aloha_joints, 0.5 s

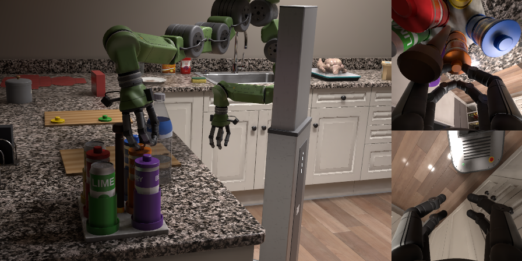R joints 1 -28 -4 121 146 107 62, 246 -199 809, 0 0 -100, 12 99 0, 40, tips 18 -28 147, 18 28 146, -18 28 146, -18 -28 146. L joints 85 65 13 20 30 -127 53, 75 821 1108, -26 -3 -97, 9 -100 1, 15, tips 18 15 145, 18 -16 146, -18 -5 142, -18 6 142. Torso joints 826. Base. Camera -506 1880 1471, 37 -89 -26, -92 -40 3
[1.477, 1.138, 0.231, 0.353, 0.525, -2.216, 0.925, 0.12, 0.018, 0.015, 0.145, 0.018, -0.016, 0.146, -0.018, -0.005, 0.142, -0.018, 0.006, 0.142, 0.021, -0.494, -0.076, 2.118, 2.542, 1.874, 1.075, 0.31, 0.018, -0.028, 0.147, 0.018, 0.028, 0.146, -0.018, 0.028, 0.146, -0.018, -0.028, 0.146, 0.826, 0.000, 0.000, 0.000]

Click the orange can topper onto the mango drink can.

[1.477, 1.153, 0.245, 0.335, 0.539, -2.240, 0.936, 0.16, 0.018, 0.018, 0.145, 0.018, -0.019, 0.145, -0.018, -0.009, 0.142, -0.018, 0.009, 0.142, 0.021, -0.494, -0.076, 2.118, 2.543, 1.874, 1.075, 0.32, 0.018, -0.028, 0.147, 0.018, 0.028, 0.146, -0.018, 0.028, 0.146, -0.018, -0.028, 0.146, 0.826, 0.000, 0.000, 0.000]
